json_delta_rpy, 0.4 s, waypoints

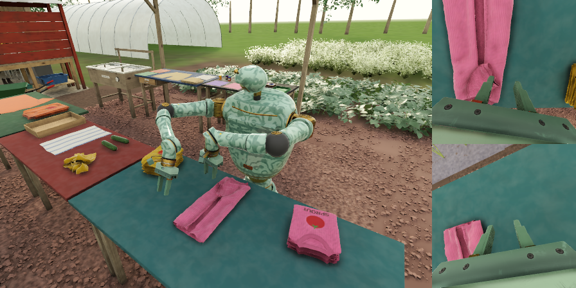R 618 -189 110, 44 6 -89, -8 -99 -11, 42. L 413 -73 130, 0 -11 -99, -11 -99 11, 43. Base. Camera 1119 493 786, -71 -52 -48, -59 81 -2

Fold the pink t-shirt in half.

{"right": {"position": {"x": 7.9, "y": 20.0, "z": 4.8}, "rotation": {"roll": -1.6, "pitch": 4.3, "yaw": 18.3}}, "left": {"position": {"x": 44.8, "y": 59.6, "z": 4.8}, "rotation": {"roll": -2.1, "pitch": -4.0, "yaw": -12.0}}, "base": {"forward": 0.0, "left": 0.1, "turn_left": 0.0}}
